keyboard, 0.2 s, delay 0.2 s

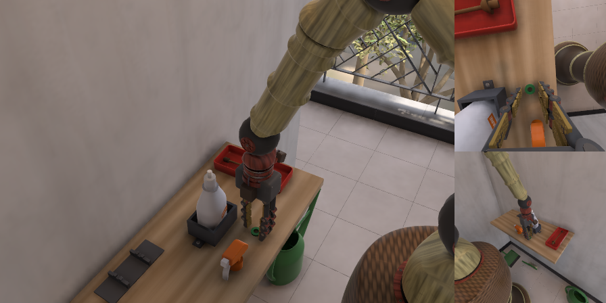R 52 825 685, 0 100 0, 80 0 -60, 39. Base. Camera 1715, -1 65 76, 100 2 0

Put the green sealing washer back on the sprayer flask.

> f1
